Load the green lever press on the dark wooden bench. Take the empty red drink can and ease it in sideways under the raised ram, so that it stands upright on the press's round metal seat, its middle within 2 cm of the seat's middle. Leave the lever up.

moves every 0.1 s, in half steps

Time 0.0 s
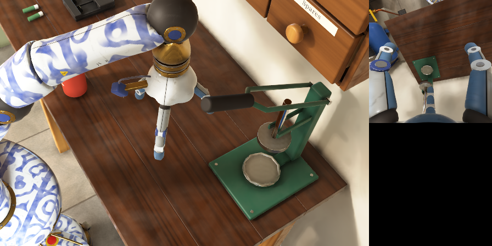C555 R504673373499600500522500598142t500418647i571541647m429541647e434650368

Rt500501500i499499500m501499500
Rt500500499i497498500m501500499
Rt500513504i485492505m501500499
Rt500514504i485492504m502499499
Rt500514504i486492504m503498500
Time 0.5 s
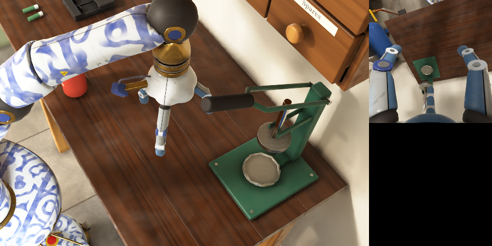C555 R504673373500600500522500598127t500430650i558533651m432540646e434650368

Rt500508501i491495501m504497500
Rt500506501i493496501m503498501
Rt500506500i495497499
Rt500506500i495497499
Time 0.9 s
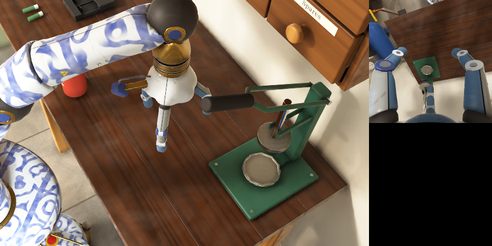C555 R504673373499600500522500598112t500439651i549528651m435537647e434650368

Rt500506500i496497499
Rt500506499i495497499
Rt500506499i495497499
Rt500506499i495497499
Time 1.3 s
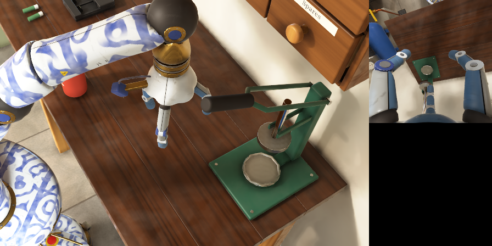C555 R504673373499600500522500598102t500447650i543525650m435537647e434650368

Rt500507499i495497499
R495504505502500500500t500507498i496498498
R486510512504498503500t500506498i496498498
R472520524509498506500t500506498i496498498
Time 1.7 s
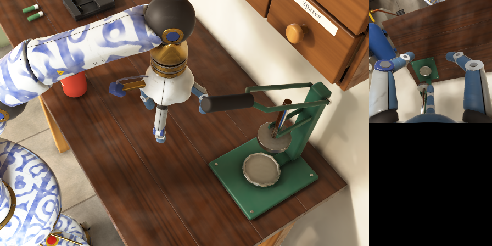C555 R501675376498600502521499598093t500455648i538522648m435537647e431649368

R457534540517496509500
R446544548524494512500t500503499
R441550555528492515500
R441552555530492517500
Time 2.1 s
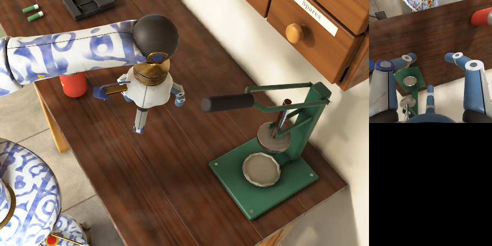C555 R489685387488597519518483597089t500459647i536521647m435537647e419643367

R443550554531492519500
R445546550533492519500
R450544547532492517500
R453544543532490517500
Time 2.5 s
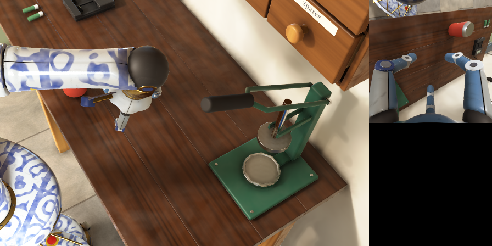C555 R476696399473588540516463591089t500459647i536521647m435537647e413641366

R455542541534490518500
R459542540532492517500
R461540538531492519500
R462540536531492519500
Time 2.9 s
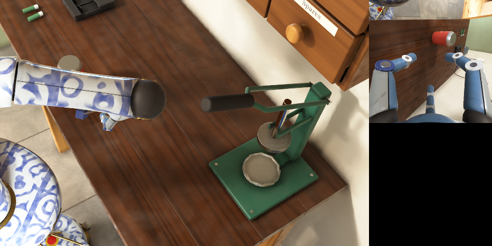C555 R467704408459570558517444581089t500459647i536521647m435537647e413641365

R464538535532492517500
R464538533532492517500
R466538533532492517500
R469538531530492517500
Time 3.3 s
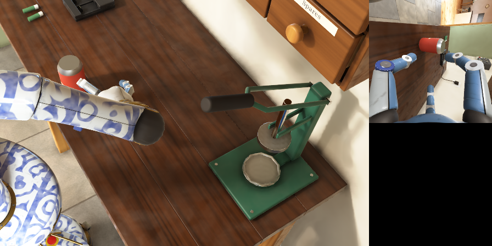C555 R458712416447549569521428566089t500459647i536521647m435537647e419643364

R469538529530492517500
R469538529532490517500
R471538530532492517500
R474536526528492517500
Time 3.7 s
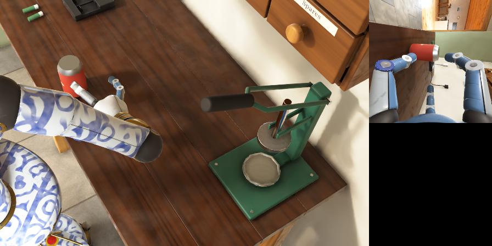C555 R451720423437523574528417549089t500459647i536521647m435537647e431649362

R476534525526492514500
R483528518522494512500
R490520511515498508500
R495510505
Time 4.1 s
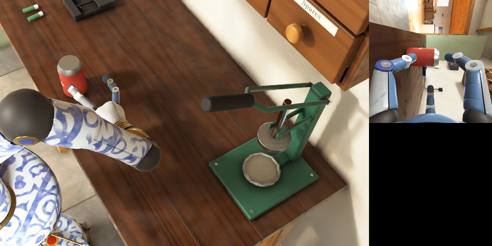C555 R448725427433507574533414538089t500459647i536521647m435537647e442657361

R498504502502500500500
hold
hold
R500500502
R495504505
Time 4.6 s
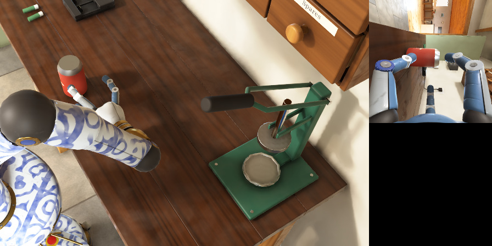C555 R448725427433507574533413538089t500459647i536521647m435537647e443657361

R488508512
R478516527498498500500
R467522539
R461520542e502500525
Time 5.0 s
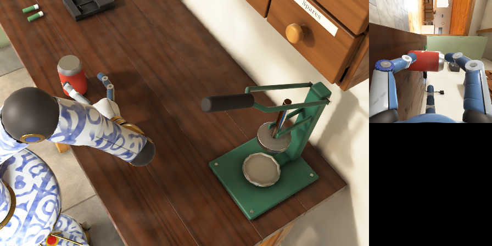C555 R443729433432507573532414538089t500459647i536521647m435537647e444658364

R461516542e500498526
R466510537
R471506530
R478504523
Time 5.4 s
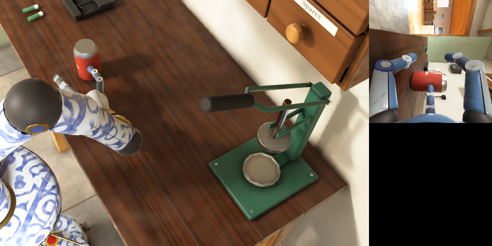C555 R435731441432507573532414539089t500459647i536521647m435537647e444658368

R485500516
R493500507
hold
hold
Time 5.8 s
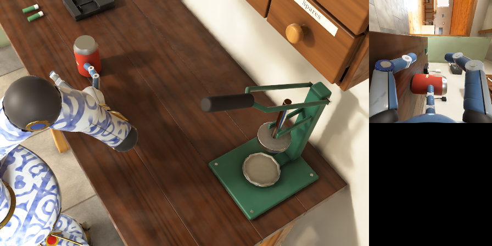C555 R433732443433508573532414539089t500459647i536521647m435537647e443657369

R512498498500500502500
R527498494
R553500488
R574500483
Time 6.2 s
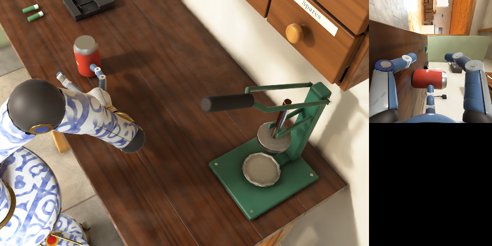C555 R439732442432507573533414539089t500459647i536521647m435537647e446660368

R590500484
R586500491502502500500
R542500529
R490500565
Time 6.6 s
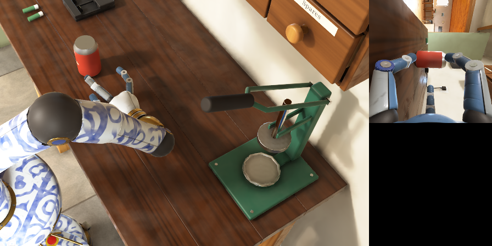C555 R455732442433507574533414538089t500459647i536521647m435537647e452666368

R458500574e492494539
R449498565
R453498553
R461500542
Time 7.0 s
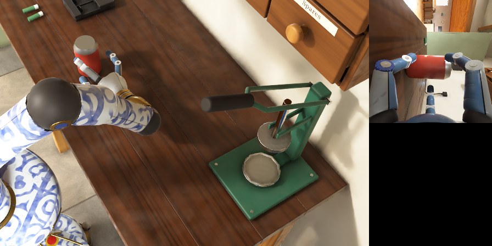C555 R446732456433507574533414538089t500459647i536521647m435537647e450665375

R471500532
R480498521
R491498509
hold
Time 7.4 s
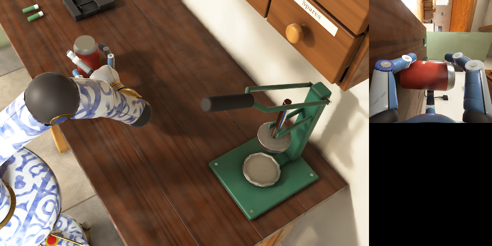C555 R441732461433507574533414538089t500459647i536521647m435537647e449664377

hold
R500500500
Rt500509500i494496500m503499500
Rm508496502
Ri494496500m508496502
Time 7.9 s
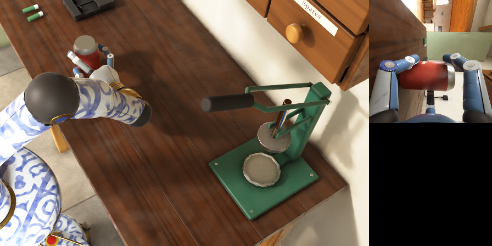C555 R441732461433507574533414538077t500467647i531518647m440535648e449664377

Ri496498500m507496502
hold
Rm503498500
hold
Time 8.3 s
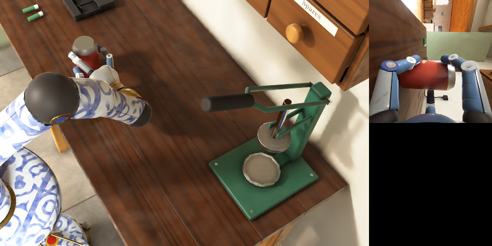C555 R441732461433507574533414538070t500468647i528516647m445532649e449664377

hold
Rm502498500
hold
Rt500501499
Ri499499500
hold
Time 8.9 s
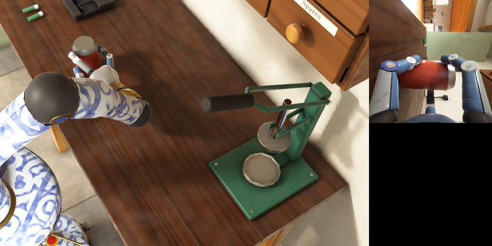C555 R441732461433507574533414538069t500468646i528516647m445532649e449664377

R500496500t500501499
R502486498
R505474495500504500500t500501501
R518460478500514500500
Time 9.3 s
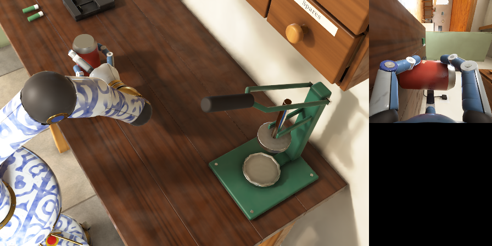C555 R442729461434507575534414538069t500468646i528516647m445531649e447662376

R535450459500526500500
R548458443500532500500
R555470434500536500500
R562480431502536500500
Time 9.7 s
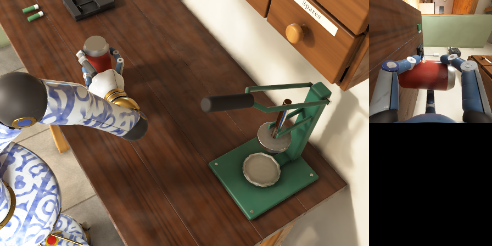C555 R452720450453508588541414529069t500468647i528516647m445531649e437653367

R562486429502536500500
R564492429500536502500
R564494429500536500500
R566496431500536500500
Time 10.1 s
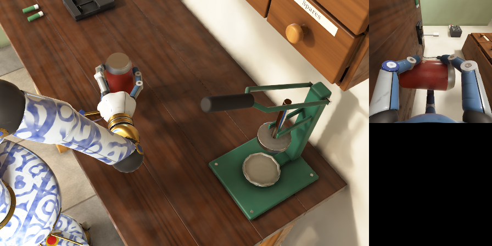C555 R465718436476507597548414518069t500468647i528516647m445531649e432649360

R564498431500536500500
R566498431500536500500
R567500434500538500500
R569500436500538500500
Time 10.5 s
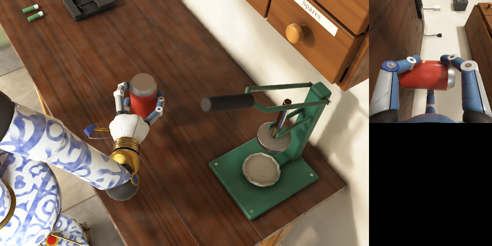C555 R483717420508507599551414502069t500468647i528516647m445531649e429648355

R569502434500538500500
R569502436500536500500
R573502439500536500500
R574504441500538500500
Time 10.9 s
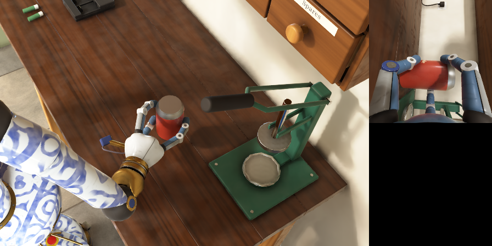C555 R500718405534507594550414489069t500468647i528516647m445531649e429649351

R576506439500538500500e509506497
R578506444500538500500
R581506448500538500500
R578508454500536500500
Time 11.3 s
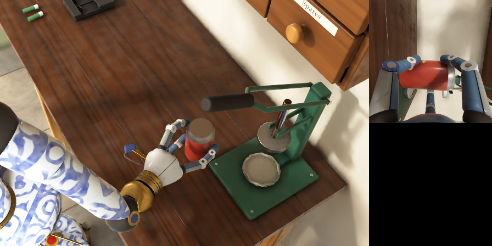C555 R518719392559507580544414475069t500468647i528515647m445531649e431651350

R573510461500532498500
R555508474500524500500
R534504487500516500500
R517502497
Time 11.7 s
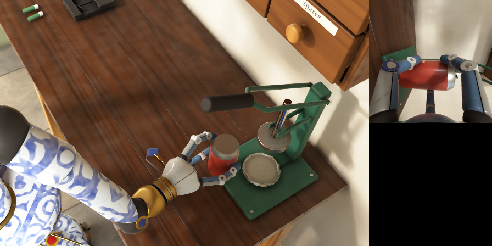C555 R531721385573507568539414468069t500468647i528515647m445531649e435653350

R506500501500504500500
hold
hold
R510502502
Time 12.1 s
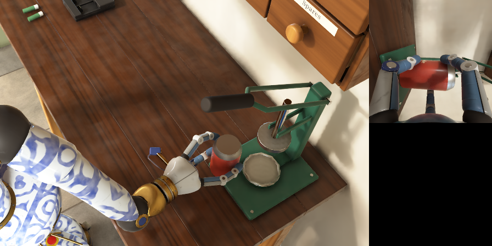C555 R531721385574507567538414467069t500468647i528515647m445531649e435653350

R526502504
R546502505498500502500
R562500508
R564500508500500502500
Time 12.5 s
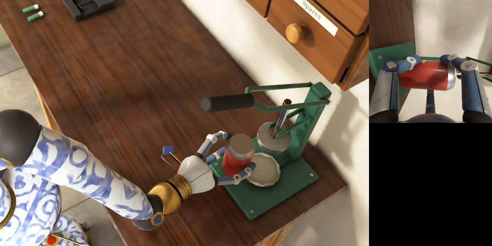C555 R541722386574508567539414468069t500468647i528515647m445531649e440657350

R558500507
R550498506
R542500505
R534502503
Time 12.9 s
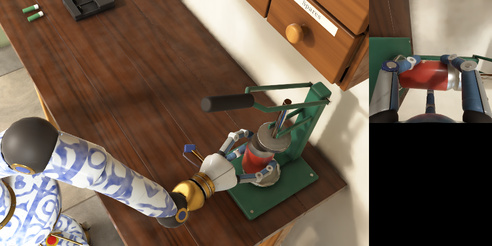C555 R552722388573509567540414468069t500468647i528515647m445531649e446662350

R526504502
R516510503
R506516501
R502516500
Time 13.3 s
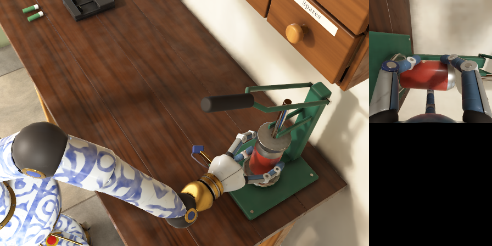C555 R556724388574509567540414468069t500468647i528515647m445531649e449665350

R500512500
R500506500
hold
hold
Rt500491500i506503500m499500501
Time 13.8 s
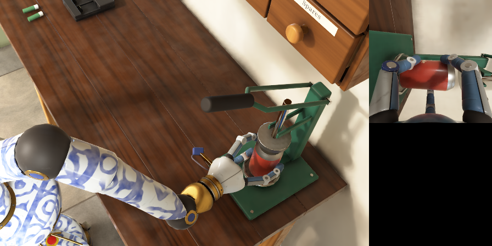C555 R557726388574509567540414468069t500468647i528515647m445531649e450666350

Rt500492500m501499501
Rt500492500i506503500m502499502
Rt500495500i504503500m497502500
Rt500498500m493504499
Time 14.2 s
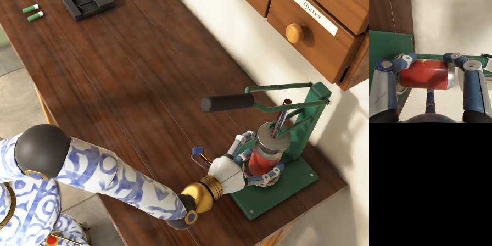C555 R557726388574509567540414468080t500459647i534519647m445531650e450666350

Rm491505498
Rm492505498
Rt500501499m494504498
Rm495503499
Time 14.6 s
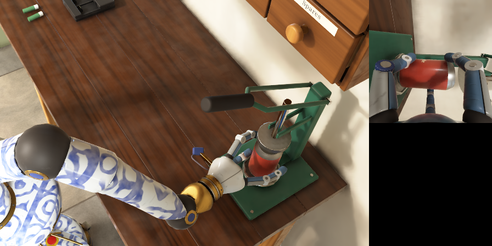C555 R557726388574509567540414468088t500458647i535520647m436537648e450666350

Rm496503499
Rm496502499
Rm496502499
R498500500m495503498
R491500494
